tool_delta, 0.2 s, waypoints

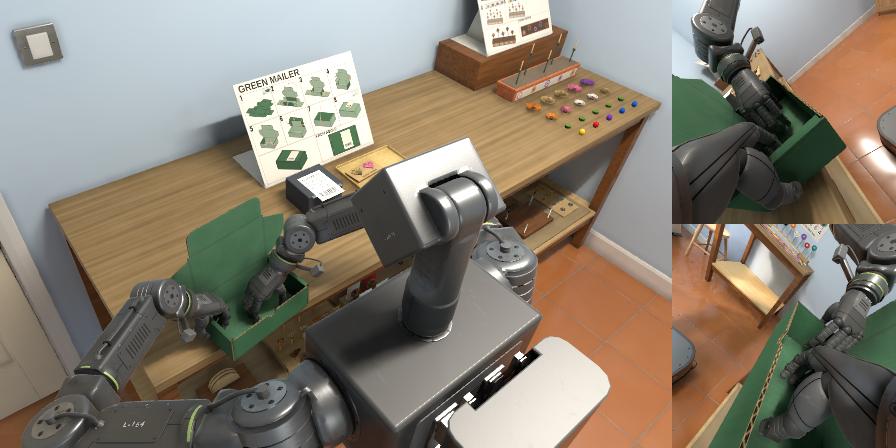R -102 955 755, 3 100 3, -79 4 -61, 53, tips 13 7 105, 18 72 105, 3 72 105, -10 72 102, -23 75 92. L -212 937 682, 0 100 1, -69 0 -73, 25, tips 13 -20 104, 18 -58 105, 4 -58 105, -11 -58 102, -23 -60 92. Base. Camera 1770, 4 67 74, 100 -5 0

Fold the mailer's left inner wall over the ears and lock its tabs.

R501498508503501500501t500500500i500501500m501500502r500500500l500500500 L499494510500500500501t500501500i499500500m500500500r500500500l500500500 B500500500
